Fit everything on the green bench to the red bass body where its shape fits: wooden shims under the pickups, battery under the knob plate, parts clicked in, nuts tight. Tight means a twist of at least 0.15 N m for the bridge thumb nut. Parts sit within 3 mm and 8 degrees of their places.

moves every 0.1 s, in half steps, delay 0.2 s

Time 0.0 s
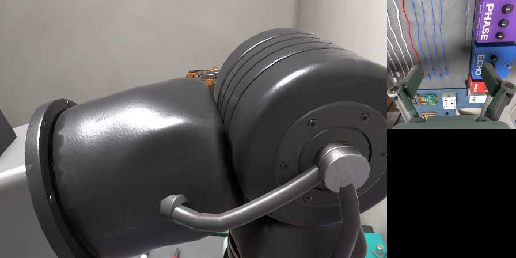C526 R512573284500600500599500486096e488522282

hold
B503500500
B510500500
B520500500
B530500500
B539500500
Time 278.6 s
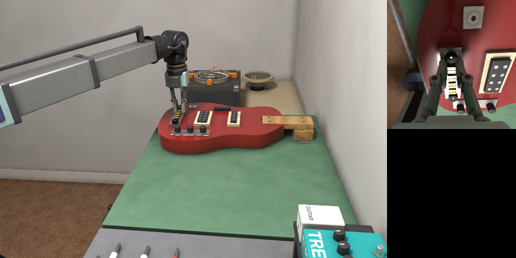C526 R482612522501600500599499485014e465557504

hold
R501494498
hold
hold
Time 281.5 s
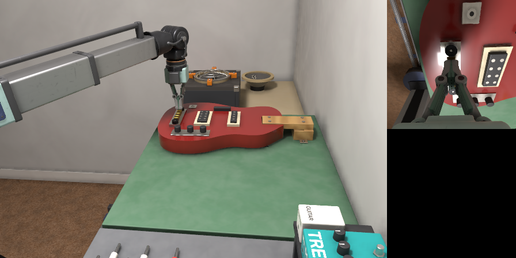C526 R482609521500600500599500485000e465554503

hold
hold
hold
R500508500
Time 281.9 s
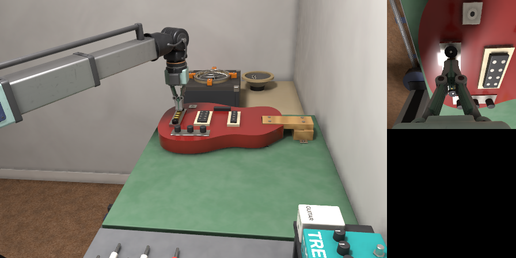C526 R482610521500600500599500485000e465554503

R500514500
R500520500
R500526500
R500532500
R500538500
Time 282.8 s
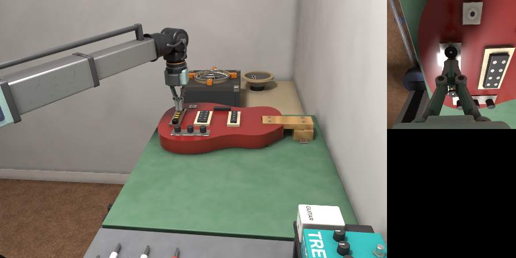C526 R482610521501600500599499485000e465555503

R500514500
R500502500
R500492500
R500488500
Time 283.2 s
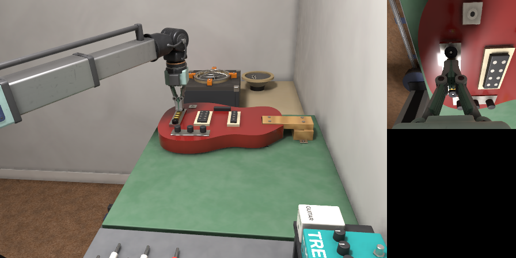C526 R482610521500600500599500485000e465555503

R498484499500500500517
hold
R500494500
hold
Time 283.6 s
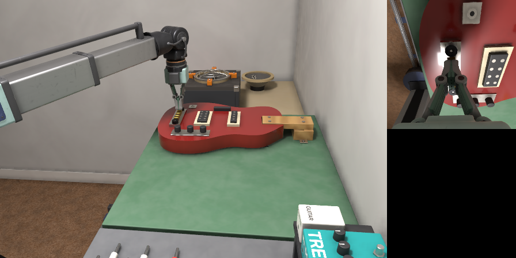C526 R482608521500600500599500485013e465553503

hold
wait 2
R501506503
R500512504
R500518504
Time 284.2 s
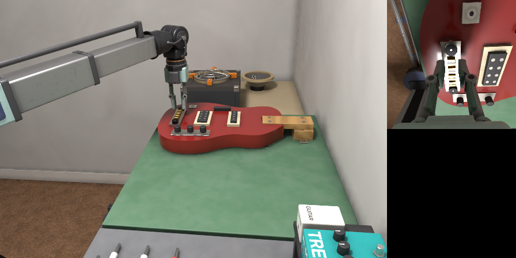C526 R482608521500600500599500485023e465553503

R501520503
R500516500
R500512500
R500508500
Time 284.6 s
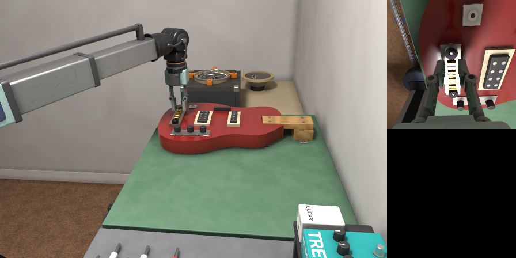C526 R482611522500600500599500485023e465555503

hold
R500502500500500500477
hold
hold
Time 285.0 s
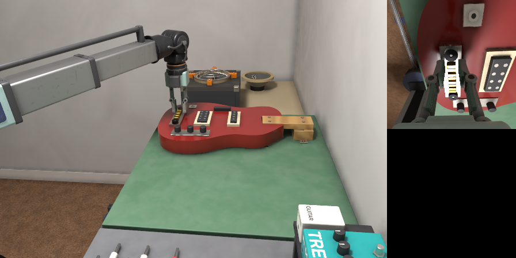C526 R482612522500600500599500485023e465556503

hold
hold
hold
hold
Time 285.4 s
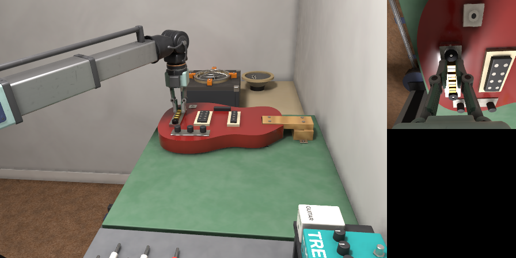C526 R482612522500600500599500485014e465556503

hold
R500498500
R500496500
hold
R500496500
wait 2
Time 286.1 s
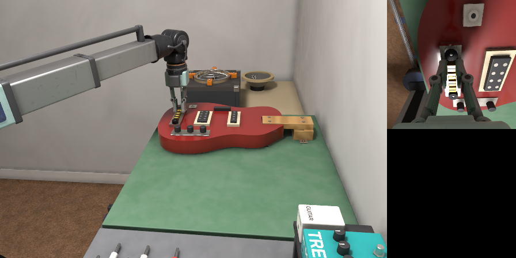C526 R482611522500600500599500485014e465556503

hold
R500504500
R500506500
R500508500
R500506500
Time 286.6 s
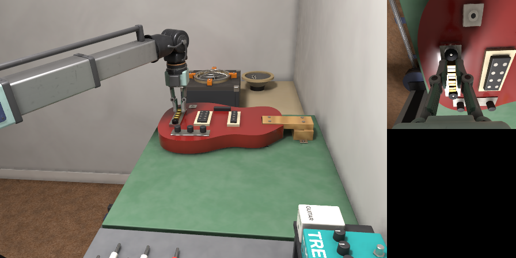C526 R482612522500600500599500485014e465556503

R500504500
hold
hold
R500502500
R500500500500500500510
R500500500500500500509
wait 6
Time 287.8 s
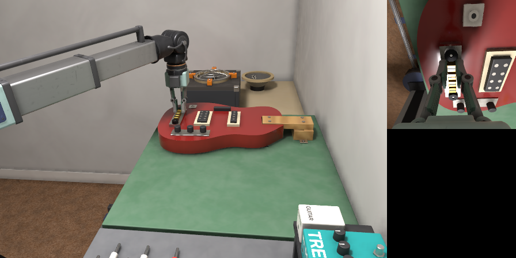C526 R482612522500600500599500485016e465556503

R500498500
R500488500
R499474497500500500540
R499452484500500500540
R495434464500500500540
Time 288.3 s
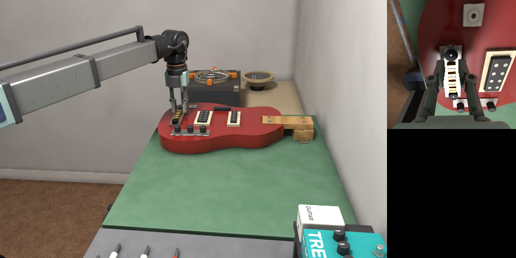C526 R482611522500600500599500485023e465555503

R491420438500500500540
R488416417500500500540
R485418405
R485422405
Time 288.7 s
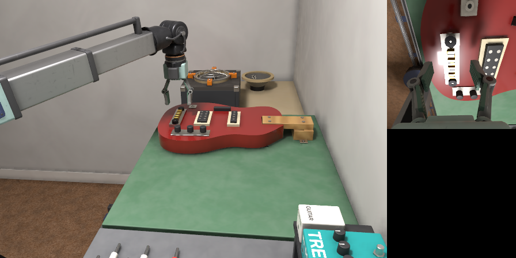C526 R481601516500600500599500485069e463545496

R487430419
R489438438
R495450458
R497462474
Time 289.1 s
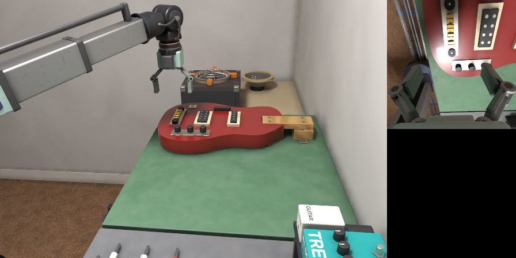C526 R479588501500600500599500485096e461535483

R499476488
R500484496
hold
R500496500
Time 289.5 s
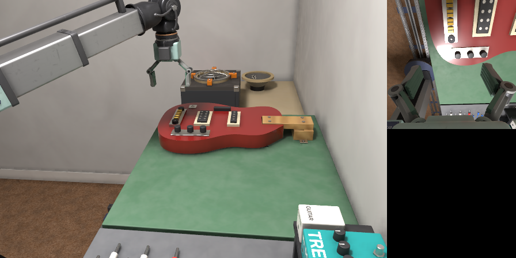C526 R478582497500600500599500485096e460530480

hold
hold
hold
hold
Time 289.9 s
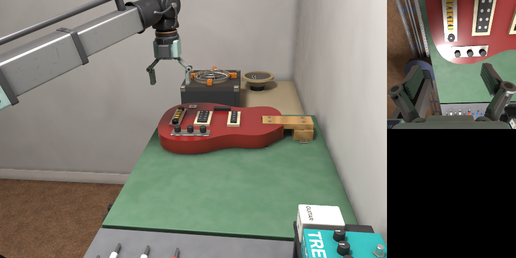C526 R478581497500600500599500485096e460530480

hold
hold
hold
hold
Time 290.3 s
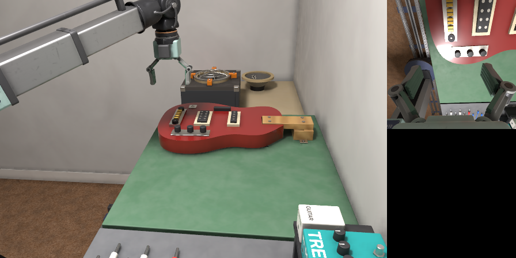C526 R478581497500600500599500485096e460530480

hold
hold
hold
hold
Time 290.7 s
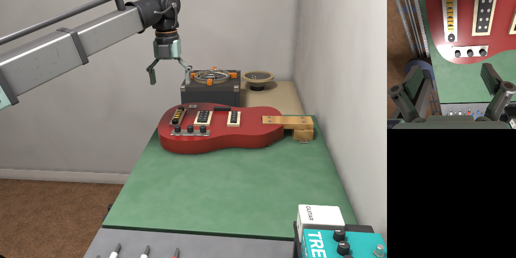C526 R478581497500600500599500485096e460530480

done
